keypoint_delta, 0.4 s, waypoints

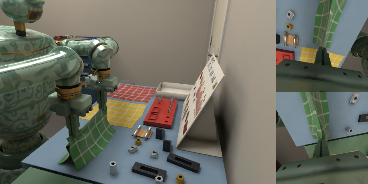R -186 319 489, 0 100 1, 96 0 -28, 2. L -132 319 668, -1 100 -1, -96 -1 29, 2. Base. Camera 430, 1 36 93, 100 -2 0

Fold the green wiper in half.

R522475494503501497495501499 L521475495506501498497500500 B500500500
